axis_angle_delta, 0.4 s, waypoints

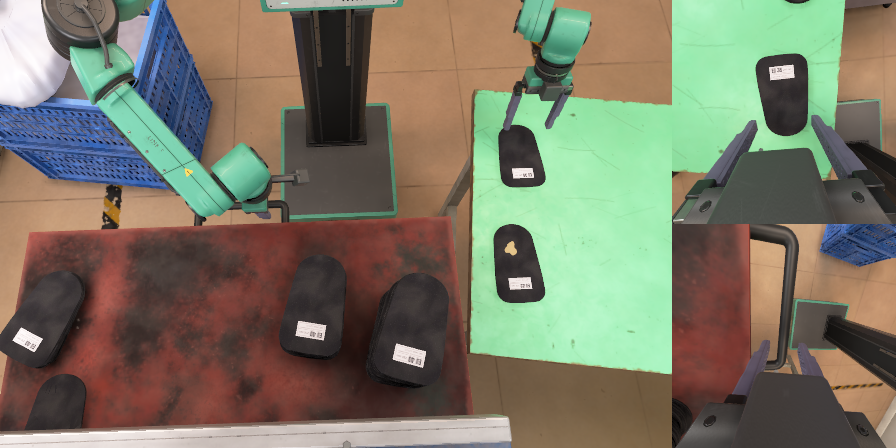R 411 -143 135, -17 -1 -98, -98 0 17, 41. L 224 419 68, 26 0 -96, -1 -100 0, 80. Camera 754 -3 1003, -32 -1 -95, 3 100 -2

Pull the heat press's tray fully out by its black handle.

right position: -0.5 -0.1 -2.5; rotation: 0.42 -0.90 -0.12 0.2
left position: 0.0 0.0 0.0
